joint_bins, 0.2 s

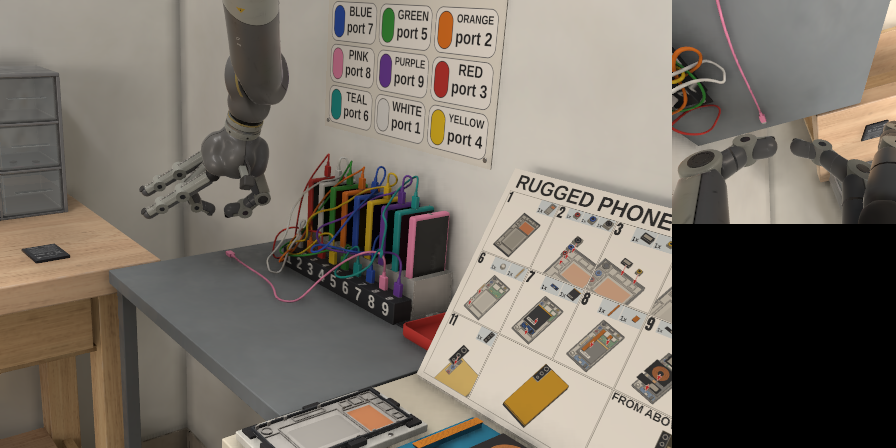R joints 38 73 51 88 -52 42 -135, 696 73 99, 12 41 -90, -80 58 16, 15, tips 0 -20 158, 30 124 157, 0 18 160, -30 124 157. Torso joints 914. Base. Camera -263 -810 473, 80 53 -29, 56 -83 4

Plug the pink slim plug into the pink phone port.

124 146 136 104 125 144 85 24 128 128 128 128 128 128 128 128 128 128 128 128 128 128 128 128
